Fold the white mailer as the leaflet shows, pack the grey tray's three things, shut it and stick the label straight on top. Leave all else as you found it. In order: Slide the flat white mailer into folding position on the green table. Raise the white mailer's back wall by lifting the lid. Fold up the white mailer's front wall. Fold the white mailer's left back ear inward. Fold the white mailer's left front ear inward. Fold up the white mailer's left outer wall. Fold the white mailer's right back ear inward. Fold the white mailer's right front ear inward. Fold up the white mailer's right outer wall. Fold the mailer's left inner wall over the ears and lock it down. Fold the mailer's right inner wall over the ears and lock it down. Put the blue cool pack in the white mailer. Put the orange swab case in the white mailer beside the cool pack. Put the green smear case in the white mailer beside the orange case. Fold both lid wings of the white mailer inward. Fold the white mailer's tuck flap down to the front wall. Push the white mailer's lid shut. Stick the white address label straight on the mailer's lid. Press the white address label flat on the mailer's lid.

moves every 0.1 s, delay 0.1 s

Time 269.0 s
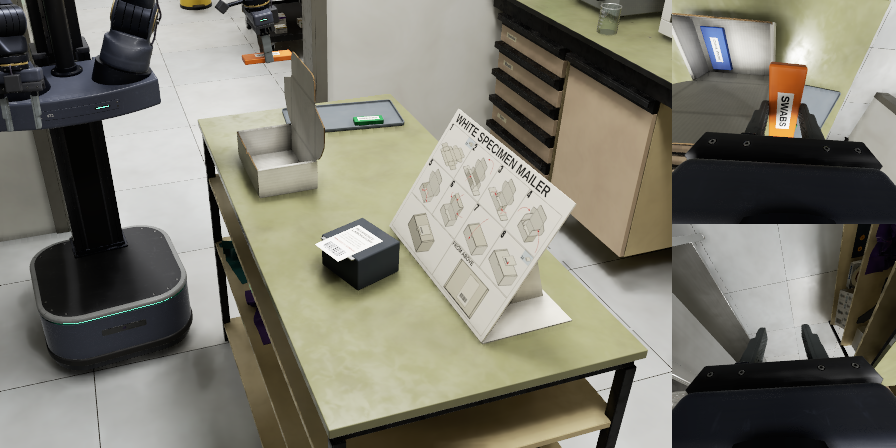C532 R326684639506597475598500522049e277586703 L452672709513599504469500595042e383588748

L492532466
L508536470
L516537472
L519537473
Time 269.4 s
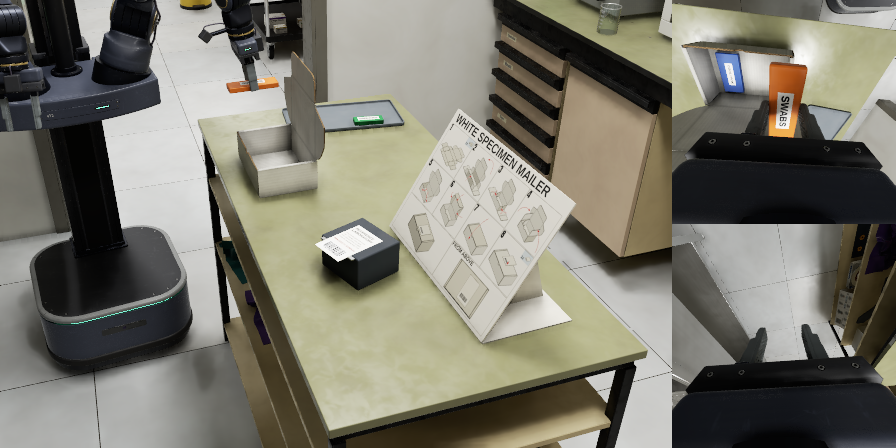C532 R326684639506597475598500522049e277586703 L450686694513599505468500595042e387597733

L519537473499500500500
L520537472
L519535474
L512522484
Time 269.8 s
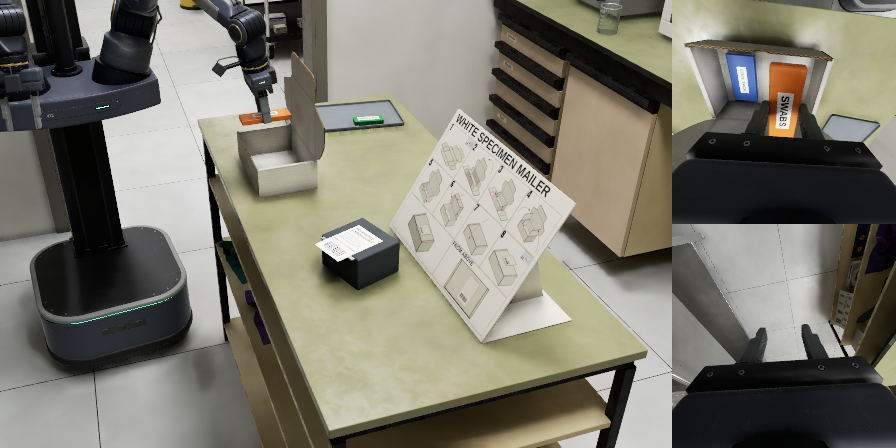C532 R326684639506597475598500522049e277586703 L459703682512599505468500595042e396613721

L503507495
hold
hold
hold
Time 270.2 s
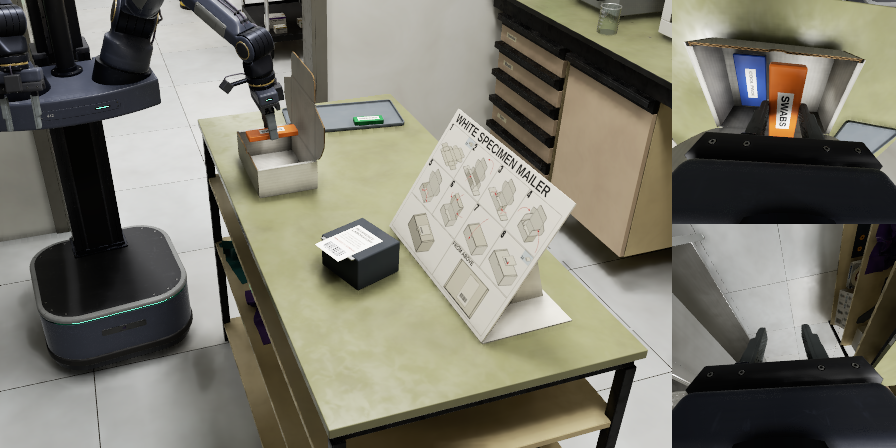C532 R326684639506597475598500522049e277586703 L460707679512599504468500595042e397615720

hold
L500498500
hold
L500499501
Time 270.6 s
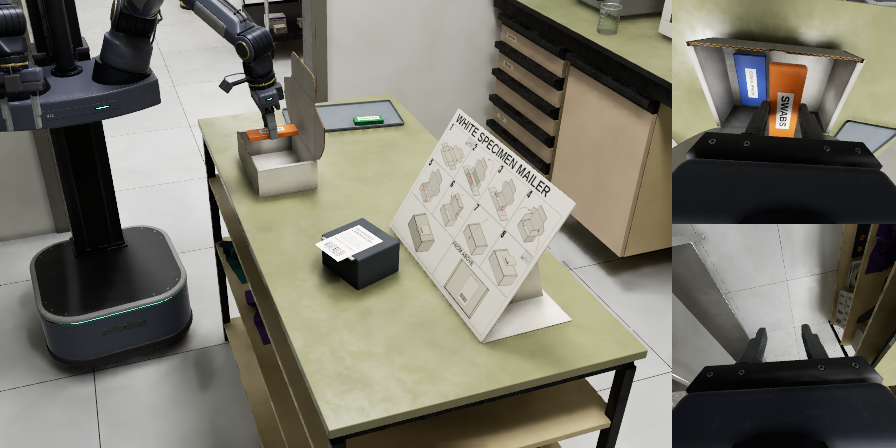C532 R326684639506597475598500522049e277586703 L461706679513599504468500595042e397615720

hold
hold
hold
L501510501e501509494
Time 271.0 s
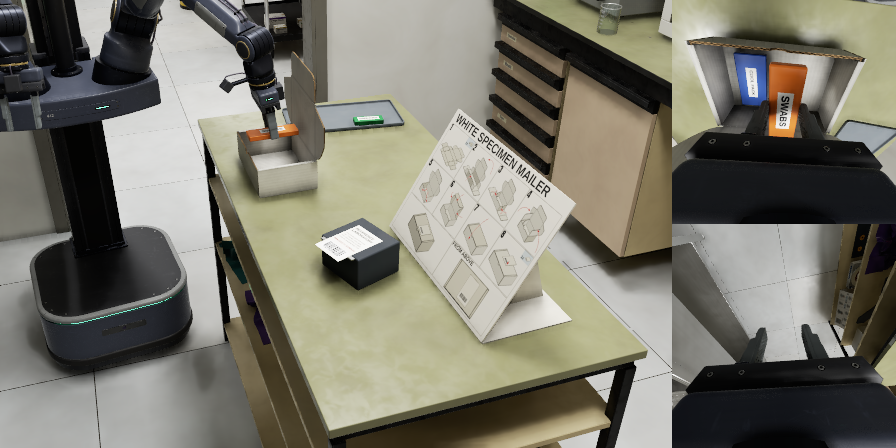C532 R326684639506597475598500522049e277586703 L461707679512599504468500595042e397615720

L503521502
L503530502
L501531501
L500531501
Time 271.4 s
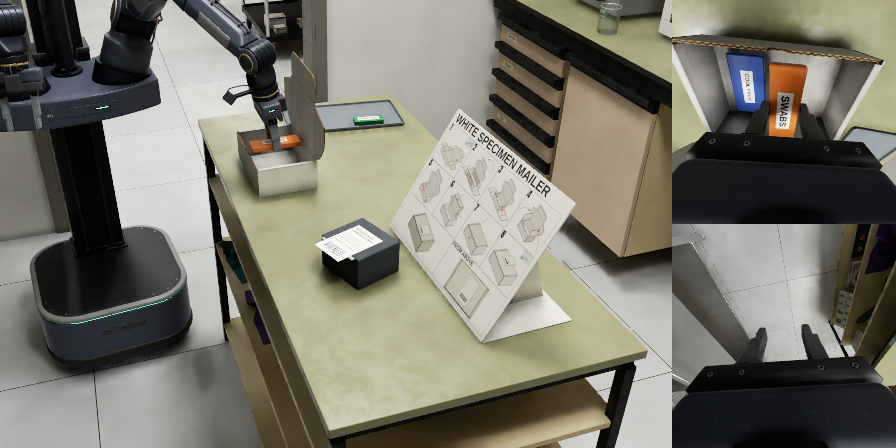C532 R326684639506597475598500522049e277586703 L462718680512599504468500595042e399622717

L499528501
L499526501
L499521501500500500505
L499512500
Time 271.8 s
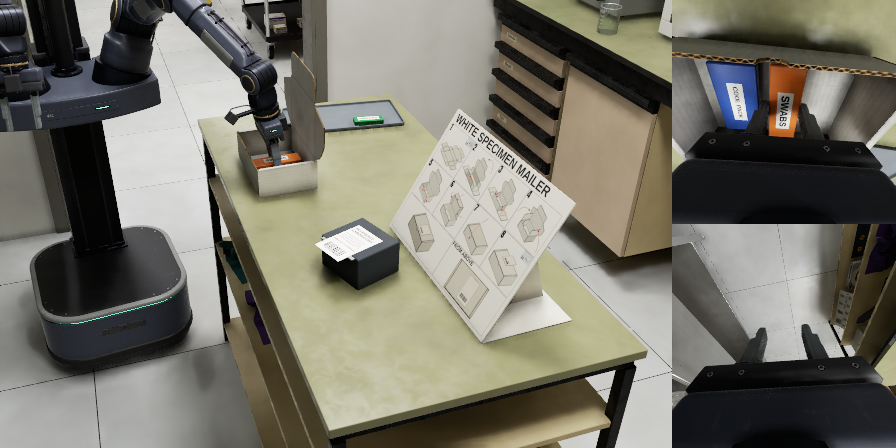C532 R326684639506597475598500522049e277586703 L462729680512599504468500595042e401628715

hold
hold
hold
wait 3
L498478501
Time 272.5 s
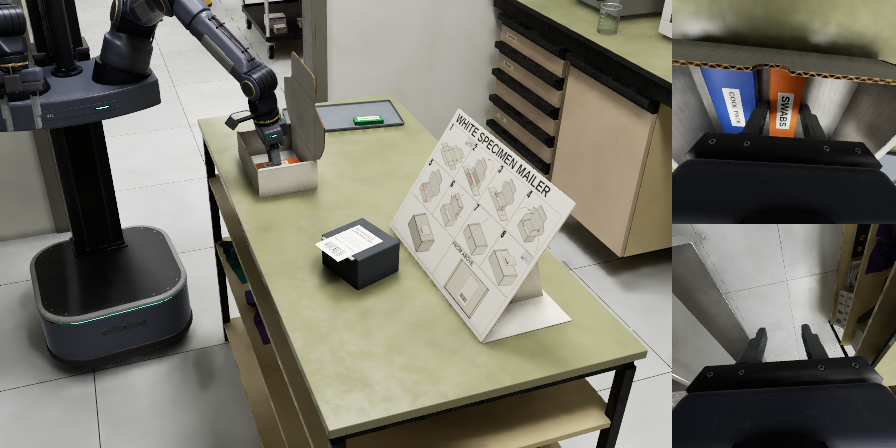C532 R326684639506597475598500522049e277586703 L462730680512599504468500595047e401628715

L497456500
L494443501
L490444505
L485443513501500498500
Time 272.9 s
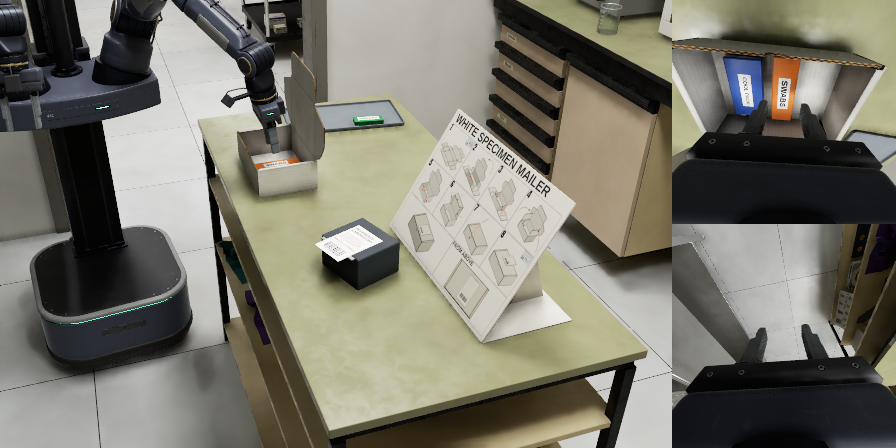C532 R326684639506597475598500522049e277586703 L460710680513599504468500595047e396616720

L481445523501500497500
L475446535501500496500
L473446545502500496500
L479450548502500496500e469460541
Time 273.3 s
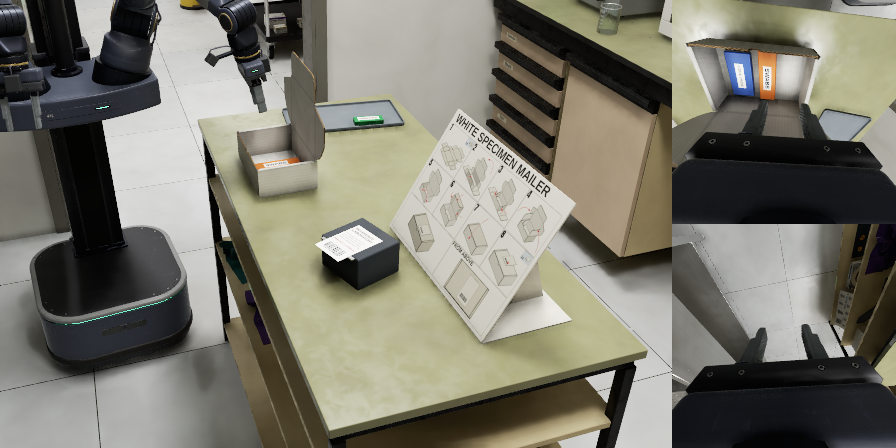C532 R326684639506597475598500522049e277586703 L451687693518598505468501595047e384596734

L490453548502500496500e477468542
L512462545502501497500
L534472541502502498500
L552482538501502499500
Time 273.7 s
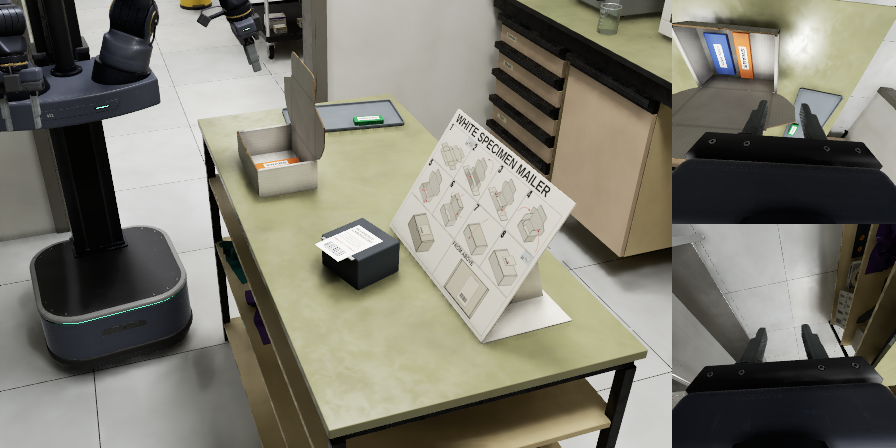C532 R326684639506597475598500522049e277586703 L454671712522597506470501595047e380586749

L559490535501502500500
L559499532500503500500
L556506529500504500500
L553514527500504499500
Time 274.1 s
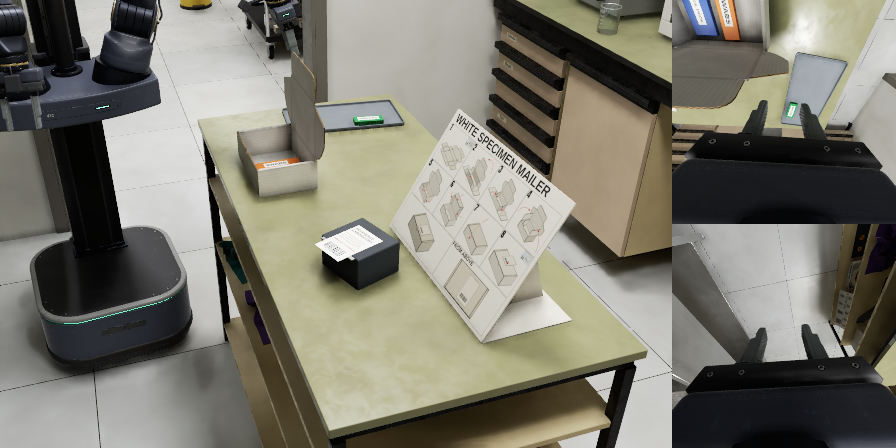C532 R326684639506597475598500522049e277586703 L479670725522597506474500596047e395592749

L549522525500503499500
L544529523500503499500
L540535523500503499500
L536538522499503499500
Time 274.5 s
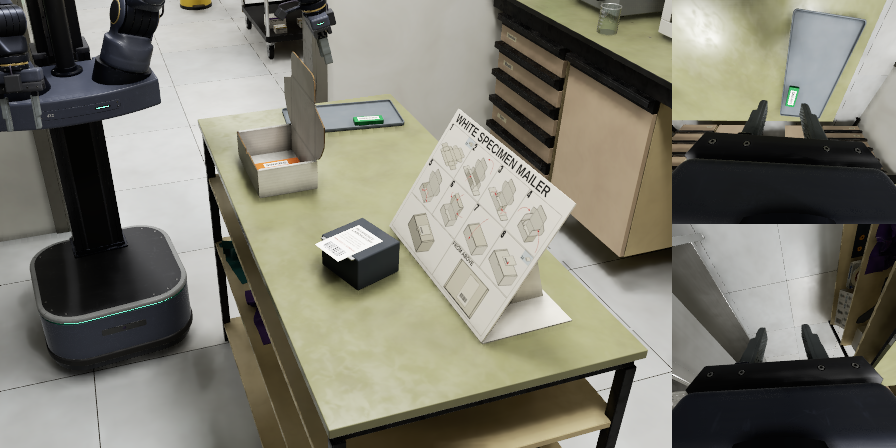C532 R326684639506597475598500522049e277586703 L498682735523597505478500598047e411604748

L535540522499503499500
L535540521500503499500
L534540520500503500500
L532541519500502500500
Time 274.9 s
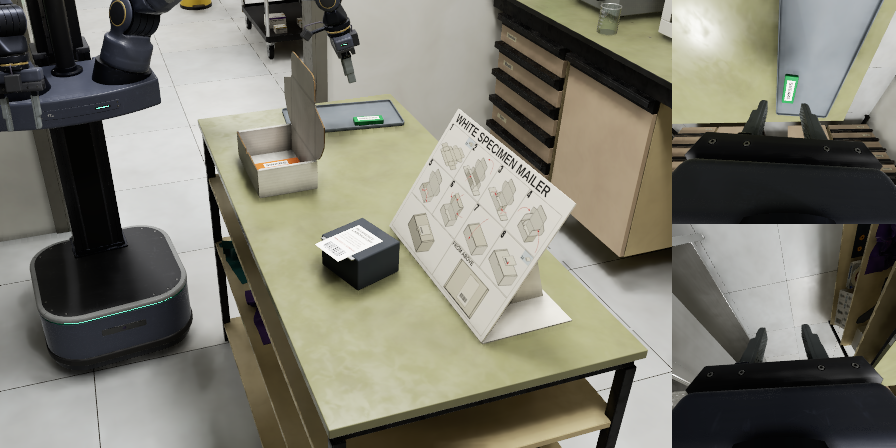C532 R326684639506597475598500522049e277586703 L514699744523597504483500598047e425619750

L528542518500502499500
L519543512
L510541506
L503526502
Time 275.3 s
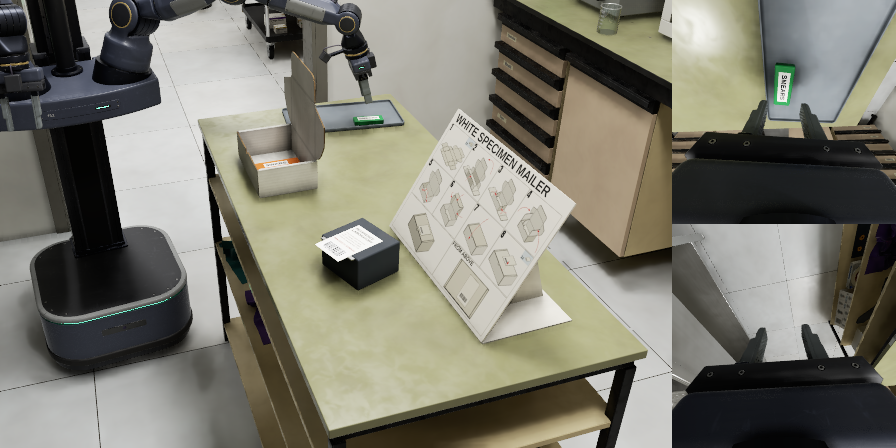C532 R326684639506597475598500522049e277586703 L523717750523597504484500599047e435636753

L500509501
hold
L498498500500501500500
hold
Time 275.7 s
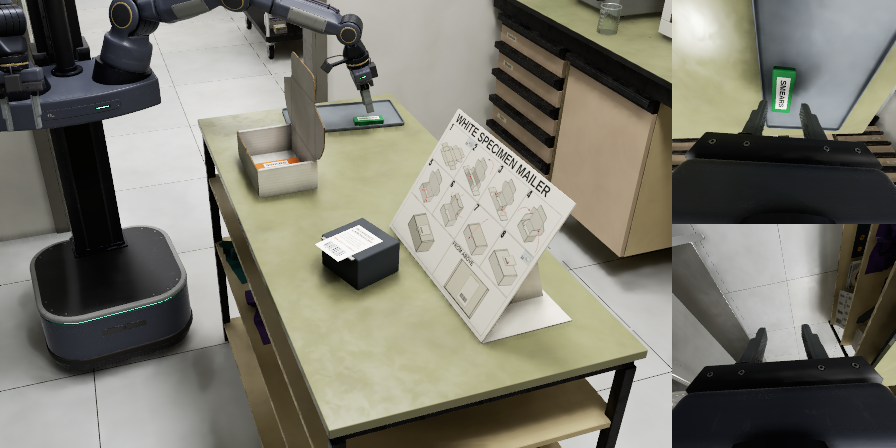C532 R326684639506597475598500522049e277586703 L523720750523597504485500599047e435637753

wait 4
L498499500
hold
L498498500
hold
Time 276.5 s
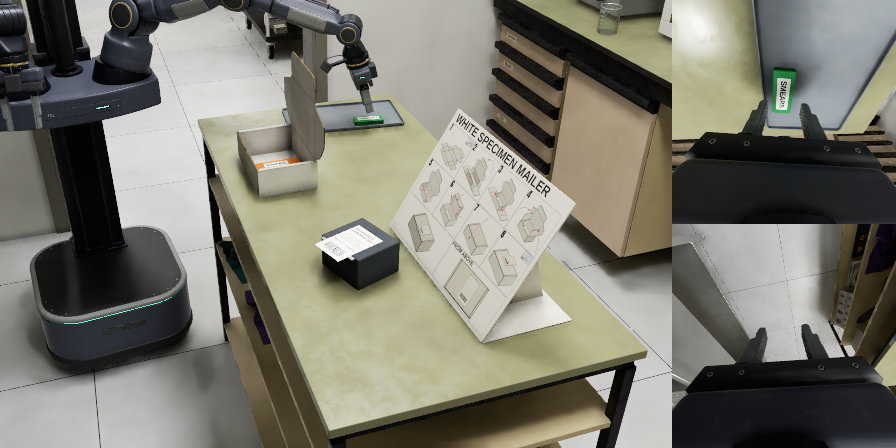C532 R326684639506597475598500522049e277586703 L523720749523597504485500599047e435637753

hold
L499507501
L499516501
L498520500
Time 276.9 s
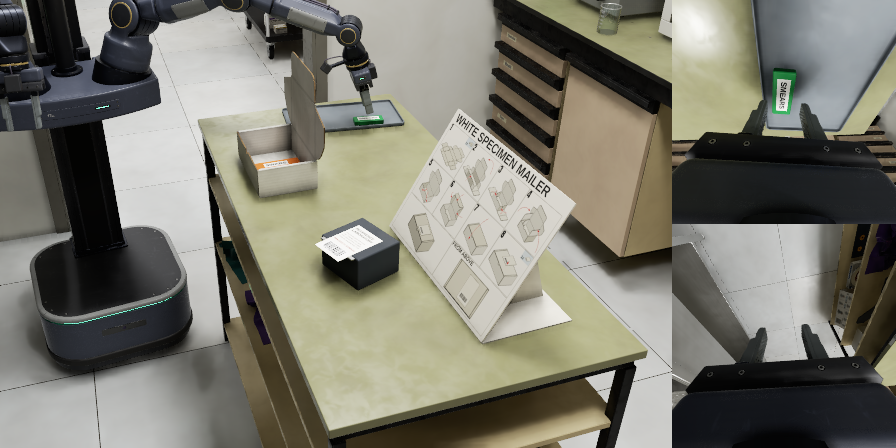C532 R326684639506597475598500522049e277586703 L523723750523597504485500599047e436639753

L499515501
L498508504
L498503508
L498502506
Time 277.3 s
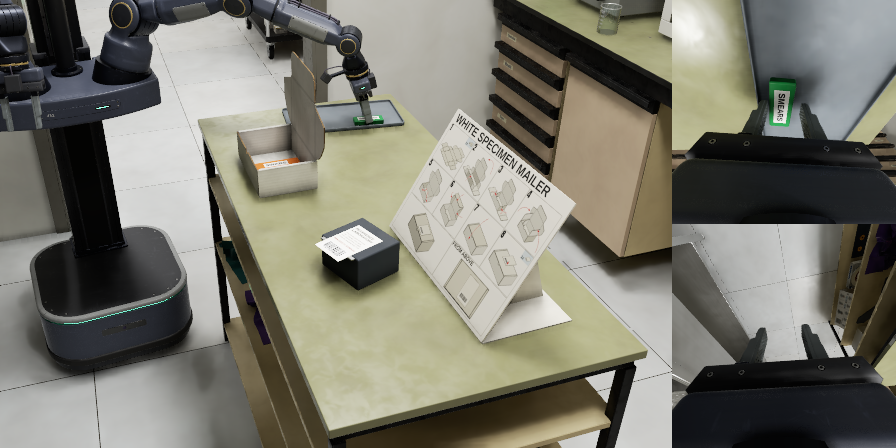C532 R326684639506597475598500522049e277586703 L523728751523597504485500599047e436641753

L498505503
L498504501
hold
hold
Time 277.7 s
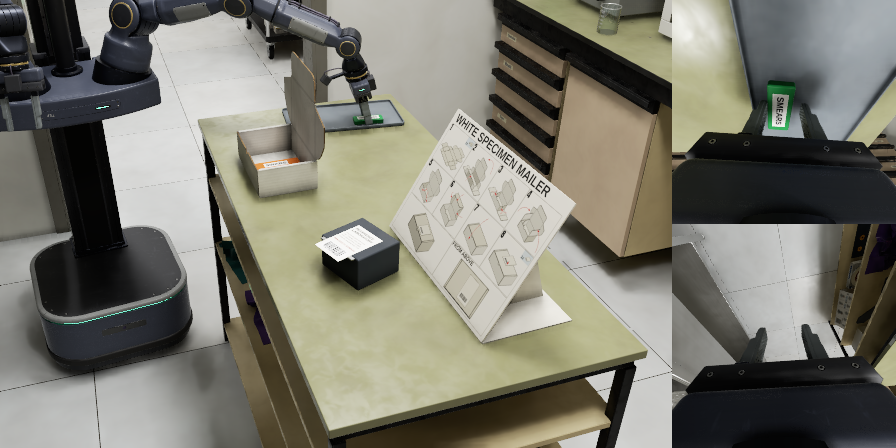C532 R326684639506597475598500522049e277586703 L522730752523597504485500599047e437641754

L499498500500500500497
hold
hold
hold
L498499500500500500497
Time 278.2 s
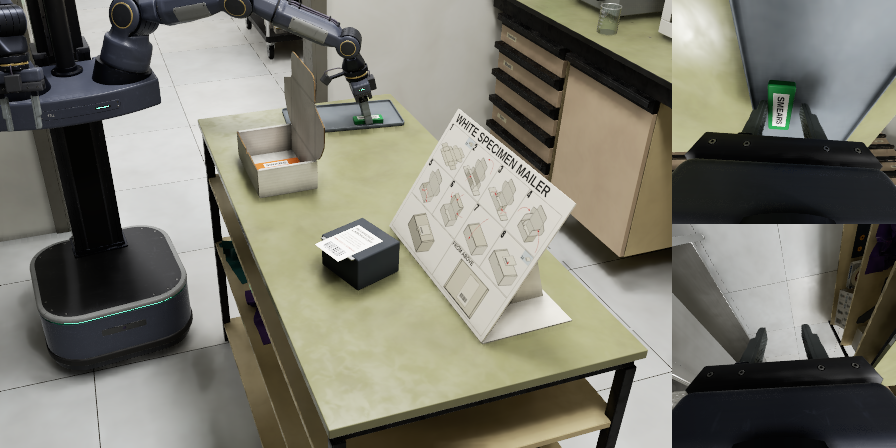C532 R326684639506597475598500522049e277586703 L522730752523597504485500599044e437642754

hold
L499499501500500500497
L499499501
L499499501499500500497
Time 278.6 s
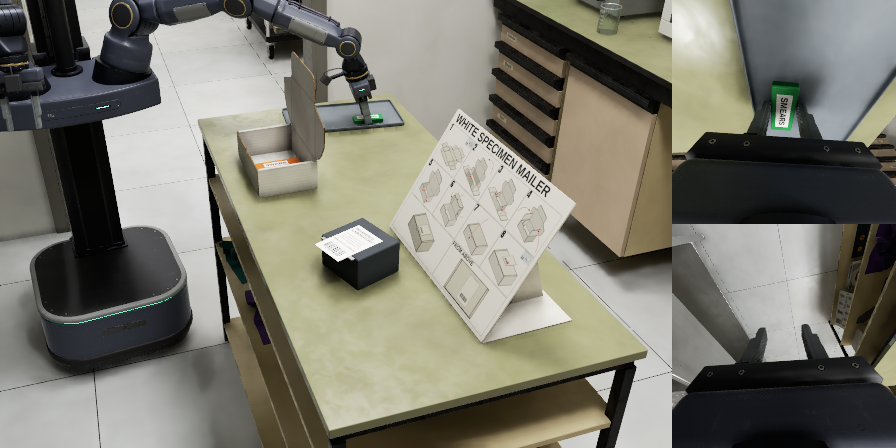C532 R326684639506597475598500522049e277586703 L522730752523597504485500599038e437642754

hold
L499498500500500499497
hold
L498498500500500500497
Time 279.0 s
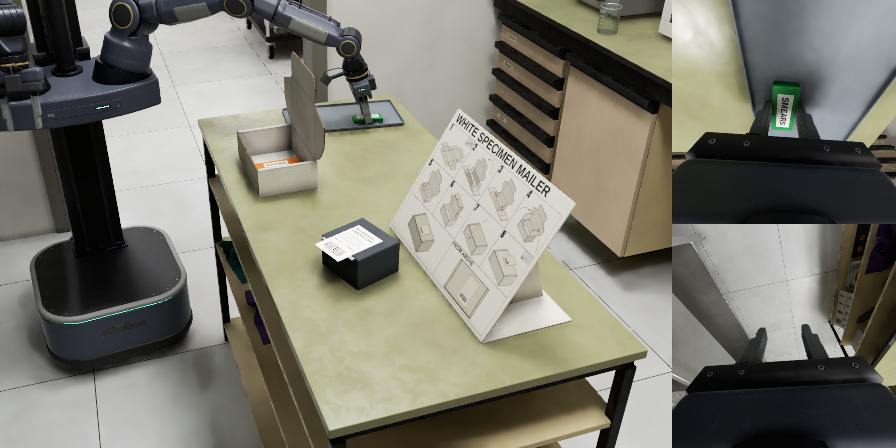C532 R326684639506597475598500522049e277586703 L522730751523597503485500599034e436641754

hold
hold
L499499500500500500497
hold
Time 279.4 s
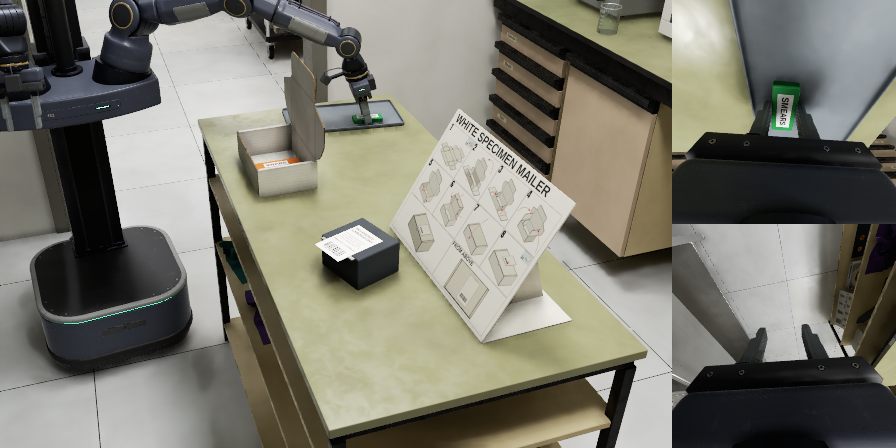C532 R326684639506597475598500522049e277586703 L522730751523597503485500599034e437641754

hold
hold
L499484501
L498468500
L496456499e490475497
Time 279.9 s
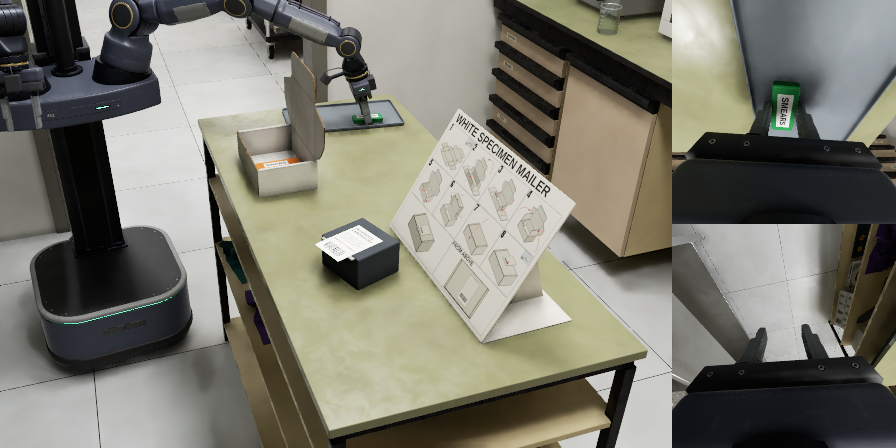C532 R327684639506597475598500522049e277586703 L522726752523597503485500599034e436638754

L493454497e488474495
L486452492500499500500
L477453487500498500500
L469453481500497500500
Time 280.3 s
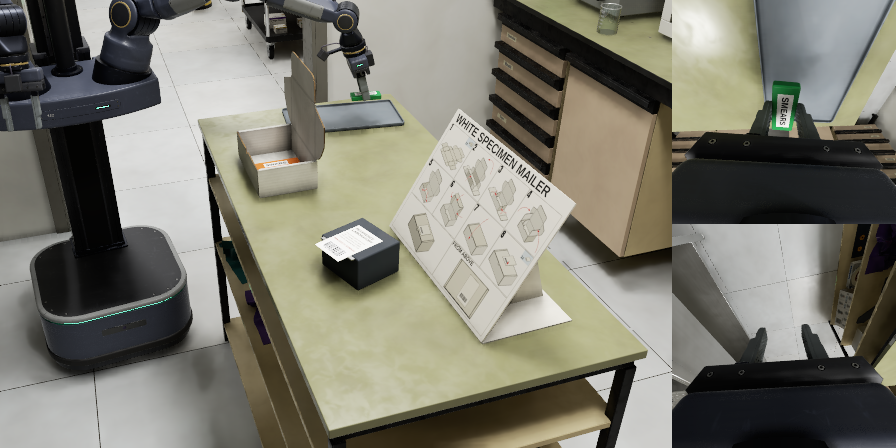C532 R326684639506597475598500522049e277586703 L518707749523597503484500599034e429624751

L463453477500497500500
L461455476500497500500
L460455475500497500500
L458456474501497500500
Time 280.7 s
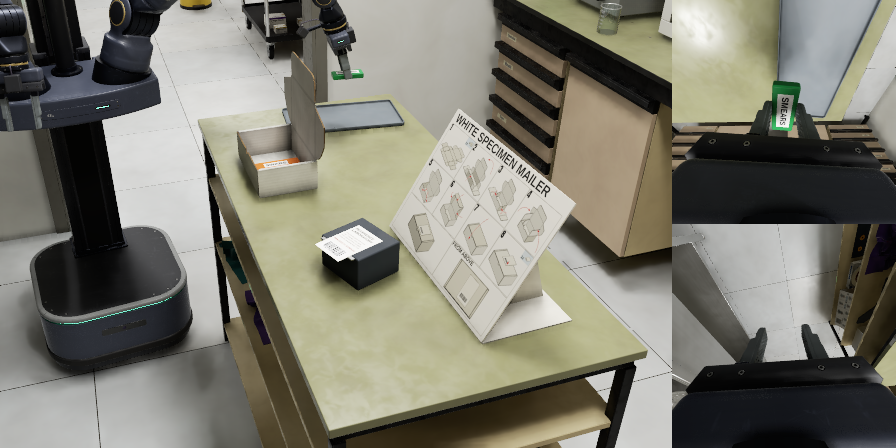C532 R326684639506597475598500522049e277586703 L504688739524597504480501598034e414606748

L456459474501497500500
L449464473500496501500
L444471472500496501500
L438481470500496500500e457477502
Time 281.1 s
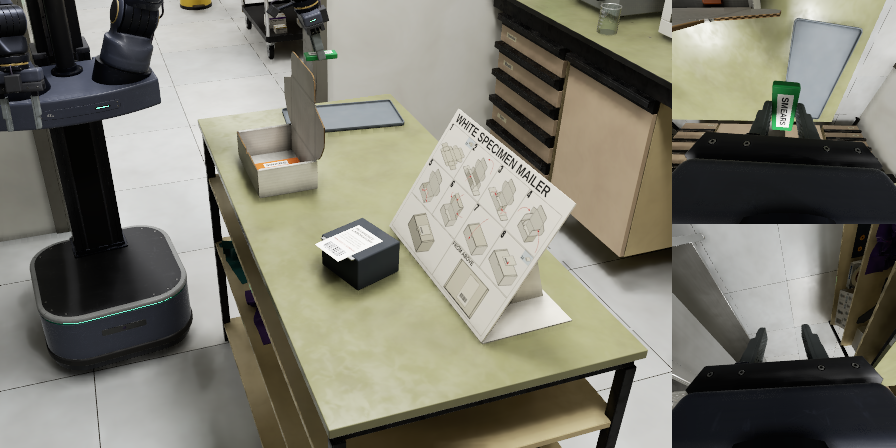C532 R326684639506597475598500522049e277586703 L484672728523597505475500597034e397593749

L433489467500496500500
L434501466500496500500
L439511466500497500500
L452522468501498501500
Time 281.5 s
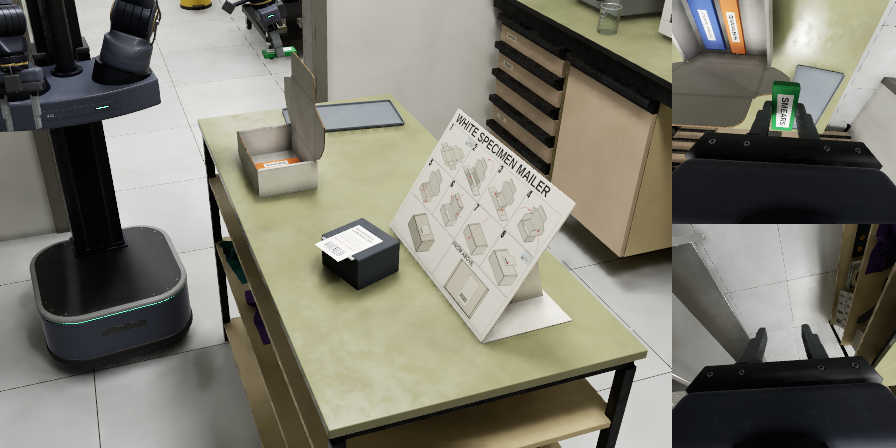C532 R326684639506597475598500522049e277586703 L458670714523597507470501595034e380586750

L468529470500498501500
L488535474
L503540478
L513542481500500500500
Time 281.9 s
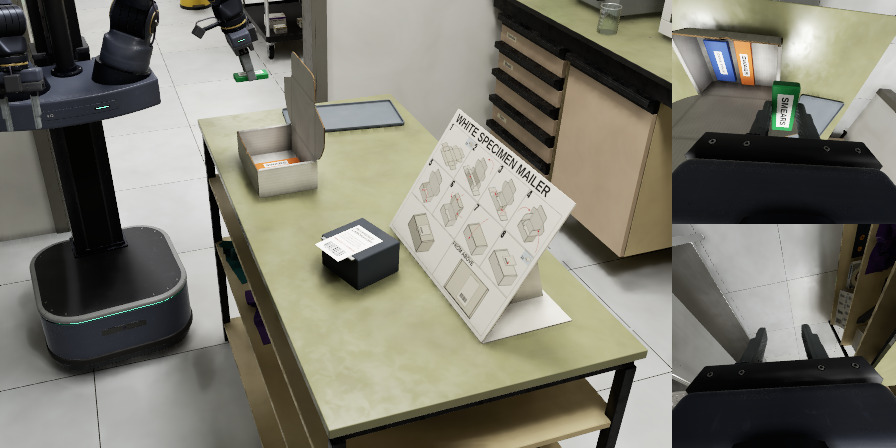C532 R326684639506597475598500522049e277586703 L447683702522597508468500595034e379591738

L517544481
L518543482
L517541483
L510525490
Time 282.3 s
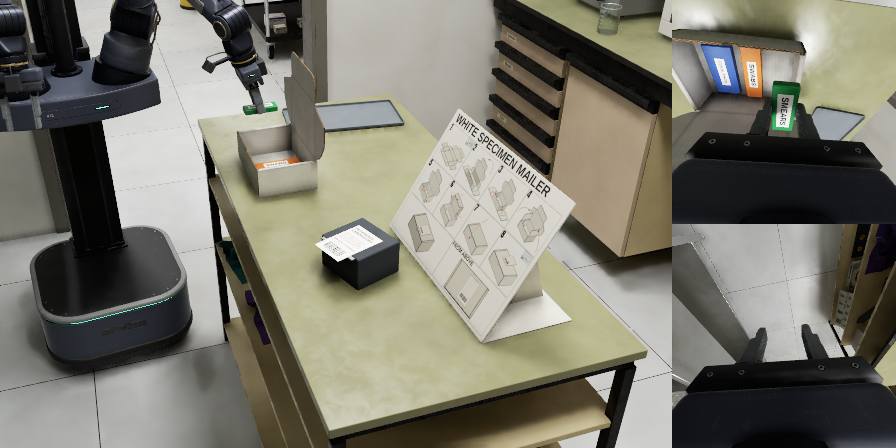C532 R326684639506597475598500522049e277586703 L454702694522597508467500595034e387604725

hold
hold
L499498501
hold
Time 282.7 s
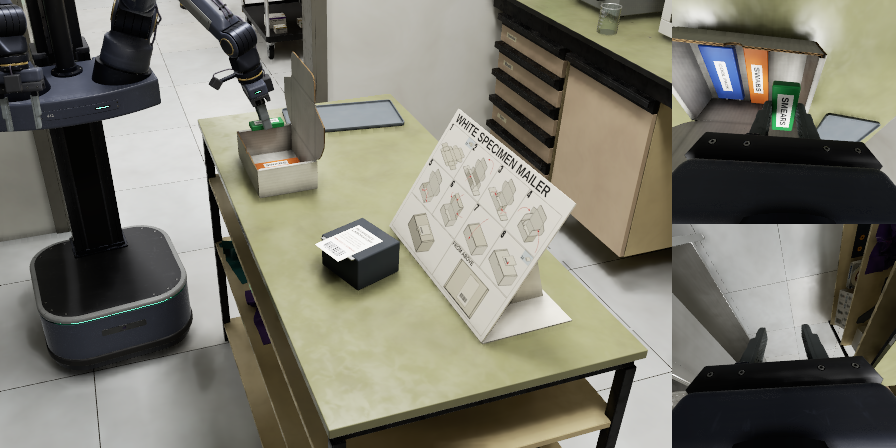C532 R326684639506597475598500522049e277586703 L456706692522597508468500595034e388606724

hold
hold
L500499501
hold
hold
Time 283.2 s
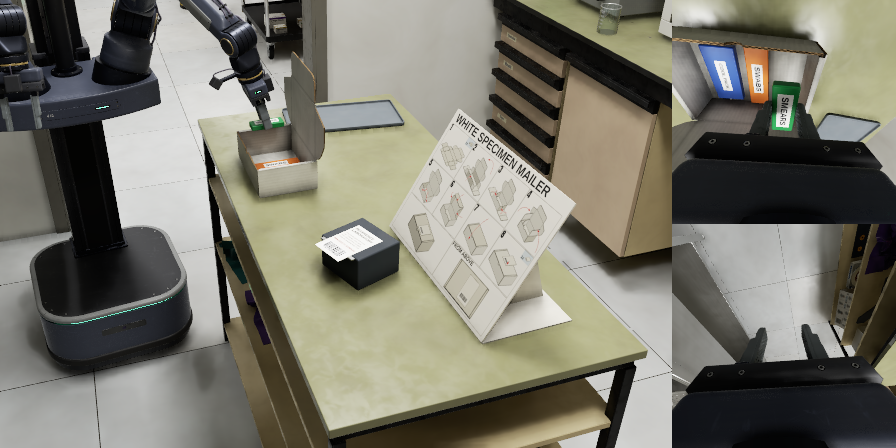C532 R326684639506597475598500522049e277586703 L456706692522597508468500595034e388606724

hold
L501510501
L503522502
L503530502
L501531501
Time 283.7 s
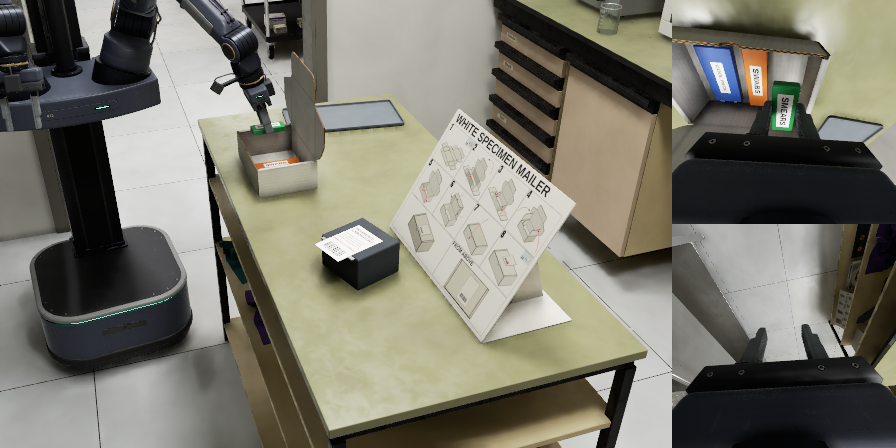C532 R326684639506597475598500522049e277586703 L457712692522597508468500595034e391610721

L500531501
L499529501
L499525501
L499520501500500500505
